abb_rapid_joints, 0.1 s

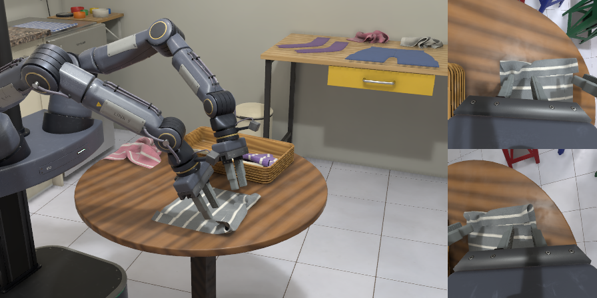R joints -5 65 7 61 -26 36 19, 700 -69 56, 37 21 -91, 8 -98 -20, 36. L joints 4 66 20 61 -42 39 25, 701 90 57, 37 -21 -91, -8 -98 19, 36. Torso joints 440. Camera 1275 -1134 731, -42 82 -39, 89 45 0
T_ROB_R: MoveAbsJ [-4.6,65.2,6.6,60.5,-25.7,35.7,18.8], vmax, fine, tool0;
T_ROB_R: g_MoveTo 35.9;
T_ROB_L: MoveAbsJ [3.7,65.6,20.0,61.1,-42.0,39.3,24.5], vmax, fine, tool0;
T_ROB_L: g_MoveTo 35.9;
Set_torso [439.8];

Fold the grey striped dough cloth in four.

T_ROB_R: MoveAbsJ [-4.1,64.9,6.8,60.7,-25.6,35.8,18.2], vmax, fine, tool0;
T_ROB_R: g_MoveTo 41.0;
T_ROB_L: MoveAbsJ [4.3,65.3,20.3,61.3,-42.1,39.4,24.1], vmax, fine, tool0;
T_ROB_L: g_MoveTo 41.0;
